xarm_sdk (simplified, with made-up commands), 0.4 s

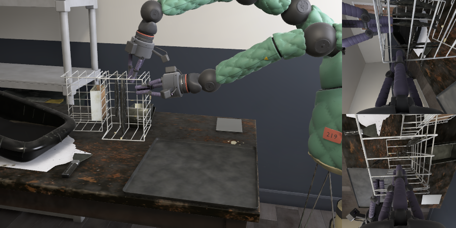R 687 -537 257, 23 -20 -95, -20 -97 15, 5. L 697 -461 235, 71 -68 -19, -47 -26 -85, 7. Camera 1267 597 555, -52 -79 -32, -84 55 2
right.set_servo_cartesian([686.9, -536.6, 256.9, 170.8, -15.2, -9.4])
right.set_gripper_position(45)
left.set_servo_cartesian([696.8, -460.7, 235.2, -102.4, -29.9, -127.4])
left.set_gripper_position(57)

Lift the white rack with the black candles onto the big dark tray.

right.set_servo_cartesian([687.2, -536.6, 261.1, 170.8, -15.3, -9.7])
right.set_gripper_position(3)
left.set_servo_cartesian([696.4, -461.4, 239.6, -101.9, -30.2, -127.8])
left.set_gripper_position(0)
